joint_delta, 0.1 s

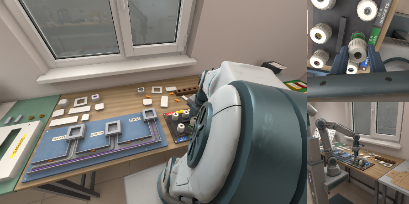R joints 36 -15 -5 135 -1 61 -145, 254 -171 100, 0 0 -100, -96 -27 0, 32. Torso joints 355. Base. Camera 1 125 550, 68 -22 -70, -31 -95 0

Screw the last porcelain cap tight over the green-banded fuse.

R501503499503500494500468 B500500500
